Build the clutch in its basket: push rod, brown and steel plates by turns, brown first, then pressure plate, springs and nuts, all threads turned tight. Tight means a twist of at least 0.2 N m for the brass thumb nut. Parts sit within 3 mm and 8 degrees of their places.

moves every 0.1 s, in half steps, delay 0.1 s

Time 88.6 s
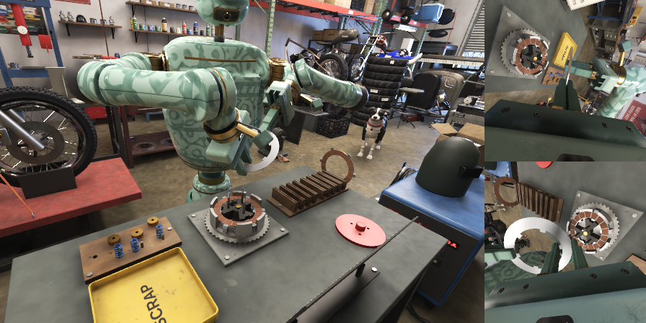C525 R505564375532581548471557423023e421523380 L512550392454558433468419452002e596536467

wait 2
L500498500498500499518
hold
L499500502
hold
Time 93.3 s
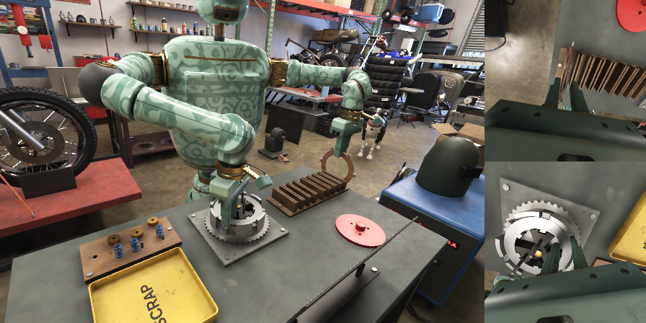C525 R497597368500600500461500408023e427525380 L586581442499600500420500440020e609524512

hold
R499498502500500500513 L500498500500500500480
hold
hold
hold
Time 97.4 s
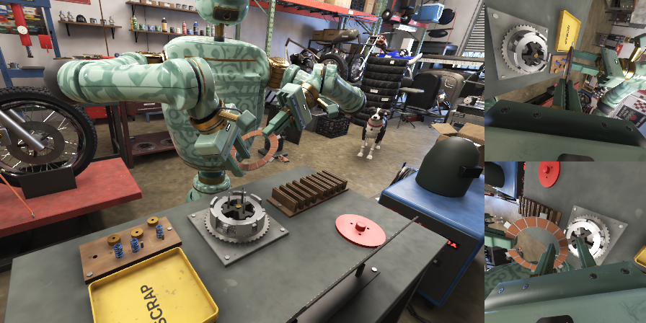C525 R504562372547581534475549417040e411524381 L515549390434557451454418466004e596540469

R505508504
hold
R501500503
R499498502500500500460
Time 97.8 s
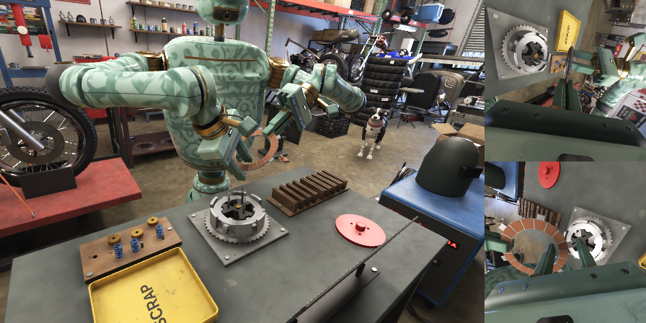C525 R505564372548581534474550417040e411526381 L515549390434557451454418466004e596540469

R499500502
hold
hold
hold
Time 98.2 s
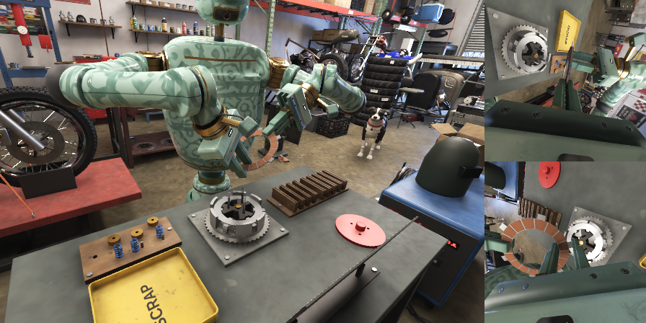C525 R505564373548581534474550417027e411526381 L515549390434558451454418466004e596540469

hold
L499498502500500500517
hold
hold
hold
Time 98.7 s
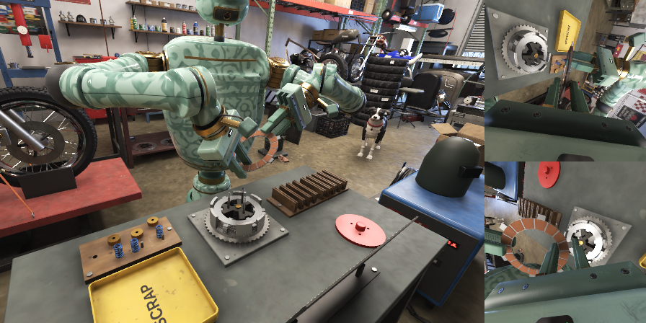C525 R505564373548581534474550417027e411526381 L515549390434558451454418466021e596540469

L509490508
L528474521
R499500502497500501500 L552478525504500495500
R496506498495500507500 L574502515511500485500
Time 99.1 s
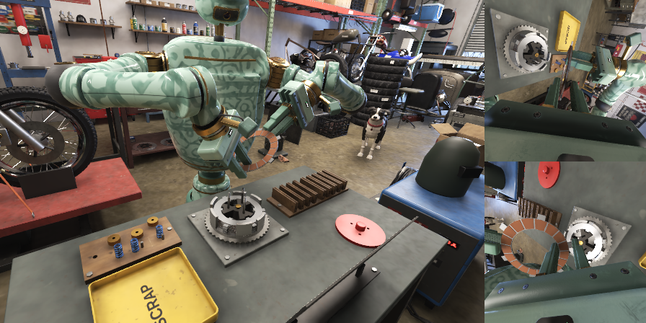C525 R505564372548581534474550417026e411526381 L517547392434557451454418466021e598539471

R492514494492500514500 L584526502519500478526
R490520493487500519500 L583544490521500472500
R488522493484500521500 L581552485522500470500
R486522492484500521500 L581552485523500468500
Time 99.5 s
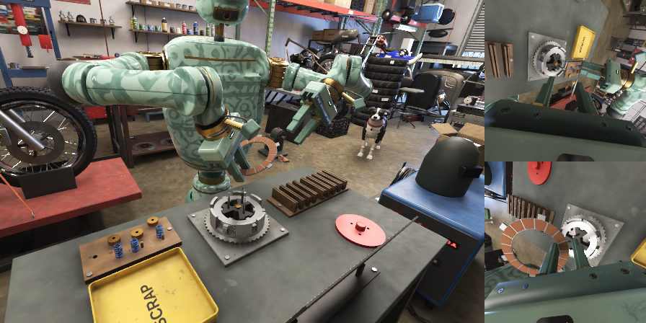C525 R504567371541587529470542414027e413523380 L534551393444572459442430457047e601533476

R487520490484500521500 L581550485523498468500
R486520492486500522500 L581550485522498470500
R488520493486500522500 L581550485522500470500
R486522492486500522500 L583550486523500468500
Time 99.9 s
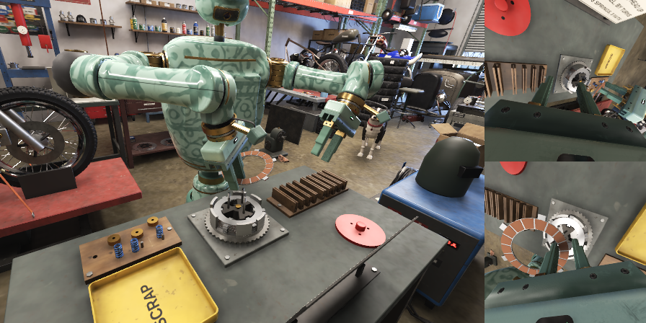C525 R501572369526595518465526410027e417519380 L552563389462588472430452447047e600527472

R487520490484500521500 L583548486523500468500
R487520490484500521500 L581546485520500469500
R488528493487500520500 L580552487520500469500
R491540496488500517500 L577564488520500469500
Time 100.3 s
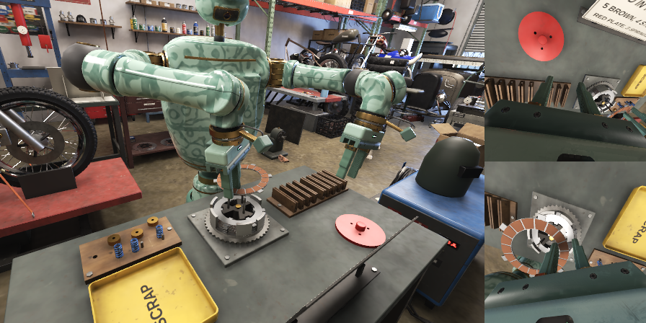C525 R498577367510599506462509408026e422516380 L570573386482598488422478442047e595523464

R493548497493500512500 L561576490515500476500
R496550498 L536588494509500484500
R499542502 L516584498
R499530502498500499500 L505562498502500496500
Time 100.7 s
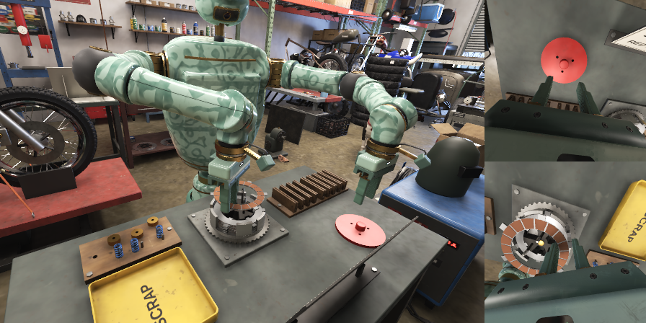C525 R497587366500600501461501408026e426519380 L583590384498600500420498440047e589527457

R499518502 L500536500
L497514501
L497504501
hold
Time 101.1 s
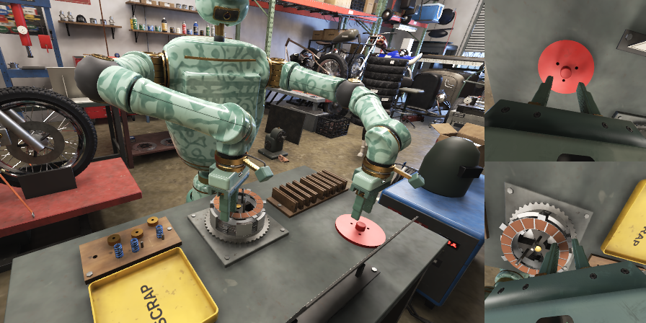C525 R497592366500600500461500408026e427522380 L584599384500600501420500440047e588531455

hold
hold
R497500501 L503522497498498499500
R497504503503502499500 L506542496497498501500
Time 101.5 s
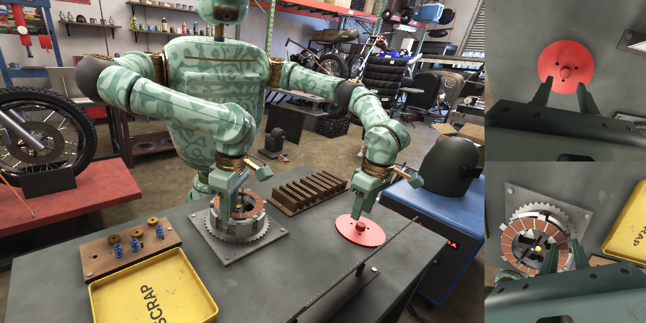C525 R497592366501600500461500408026e427522380 L584599384500600500420500440047e588532455

R499512502 L503546497
R500518500 L503536499
R499520502 L500518500
R499518502 L499504502
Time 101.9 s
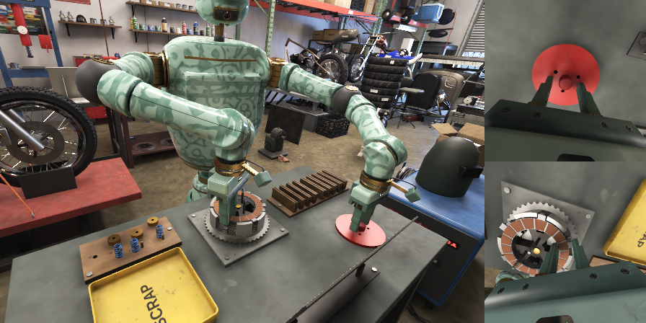C525 R496595366501600501460501408026e426523380 L585609383499600500420499440047e586537454

R499510502
hold
hold
R500500500500500500510 L500498500500500500460
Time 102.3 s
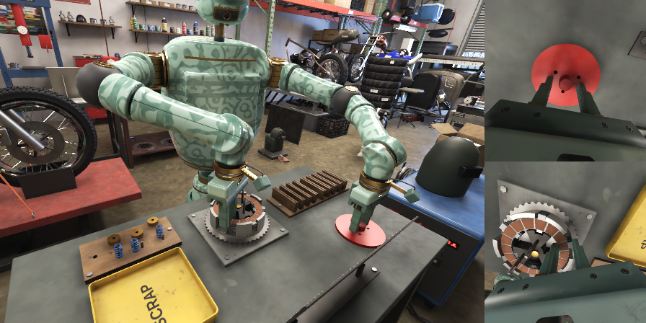C525 R496597366501600501460501408026e427525380 L585609383499600499420499440047e586537454

L500498500500500500460
L497498501500500500473
hold
R497482501 L500482500
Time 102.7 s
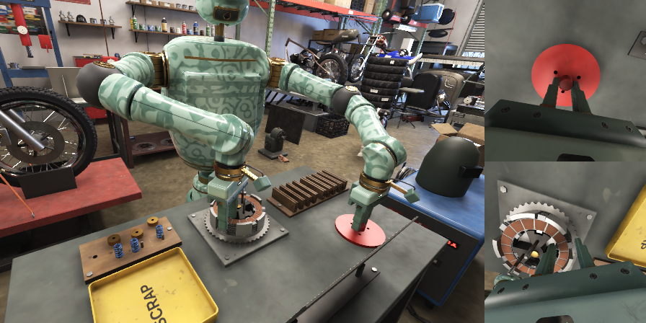C525 R497597366501600501460501408036e427525380 L585609383499600500420499440024e586537454

R494454499500498500500 L500450500
R471446492500496500492 L496416500
R430464480500490500500 L490396502498496499500
R402484470500486500500 L471396501500490500500
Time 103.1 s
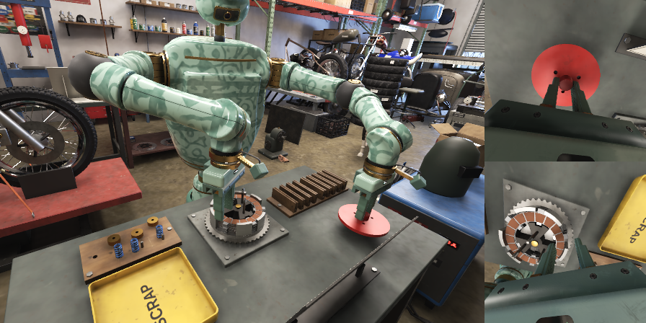C525 R492589365501600501463501407028e424520380 L585597383499600499420499439024e587532455

R395496465500486500500 L442412498500480500500
R395504465499486502500 L414438497500472500500
R396506468499486502500 L399464497500466500500
R396506468500484500500 L391480496500462500500
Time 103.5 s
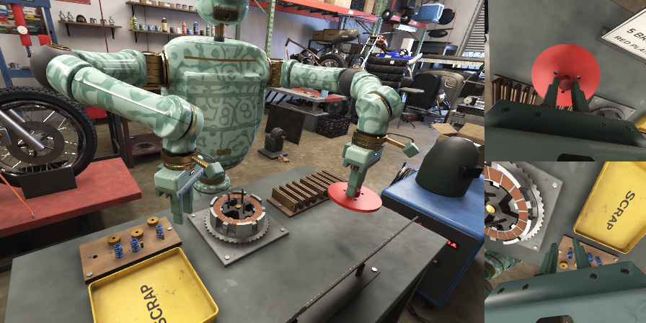C525 R469589357501600500473500404028e405518382 L571580382500600499432499427024e588522455

R395508465500484500500 L388488497500462500500
R397512466499486502500 L386488496500462500500
R403520468499486502500 L388488497500462500500
R425530476499490502500 L388490497500462500500
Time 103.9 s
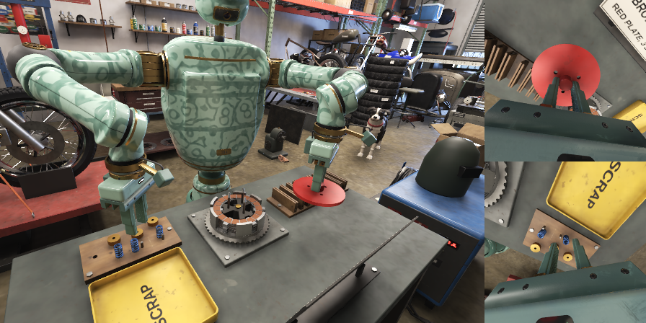C525 R447591349501600500484500401028e389519387 L546578381500600500456500410024e580522448

R459538489 L388490497497462501500
R486532496499498502500 L388492497497462501500
R498514499 L390496497499462502500
L390498497500462500500
